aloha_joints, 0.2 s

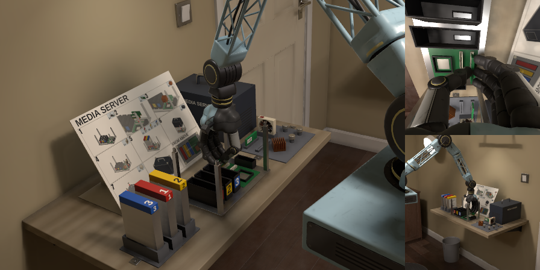R joints 14 46 4 107 -3 23 -19, 707 -109 64, 8 2 -100, 98 18 8, 0, tips 0 -12 175, 30 11 177, 0 11 177, -30 11 177. Torso joints 570. Base. Camera -202 776 796, 66 -59 -46, -70 -71 -8
[0.241, 0.796, 0.077, 1.873, -0.048, 0.400, -0.329, 0.00, 0.000, -0.012, 0.175, 0.030, 0.011, 0.177, 0.000, 0.011, 0.177, -0.030, 0.011, 0.177, 0.570, 0.000, 0.000, 0.000]

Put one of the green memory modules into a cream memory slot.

[0.242, 0.805, 0.077, 1.870, -0.048, 0.394, -0.330, 0.00, 0.000, 0.024, 0.152, 0.030, -0.010, 0.167, 0.000, -0.009, 0.168, -0.030, -0.009, 0.168, 0.571, 0.000, 0.000, 0.000]
